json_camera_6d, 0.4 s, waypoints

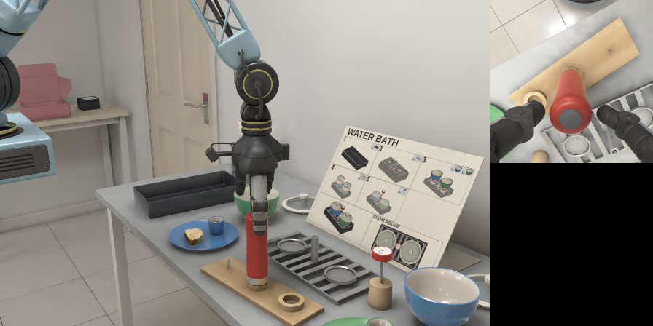R 26 110 1012, 2 96 29, -5 -29 96, 59, tips 0 -42 176, 30 125 157, 0 40 178, -30 125 157. Camera 571, -2 -96 -29
{"arm": {"position": [0.026, 0.110, 1.012], "rotation": [-0.998, 0.031, -0.048, -0.055, -0.286, 0.957], "gripper": 0.059, "thumb": [0.000, -0.042, 0.176], "index": [0.030, 0.125, 0.157], "middle": [0.000, 0.040, 0.178], "ring": [-0.030, 0.125, 0.157]}}

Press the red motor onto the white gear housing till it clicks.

{"arm": {"position": [0.026, 0.125, 1.016], "rotation": [-0.998, 0.033, -0.048, -0.055, -0.286, 0.957], "gripper": 0.045, "thumb": [0.000, -0.035, 0.176], "index": [0.030, 0.125, 0.157], "middle": [0.000, 0.032, 0.178], "ring": [-0.030, 0.125, 0.157]}}
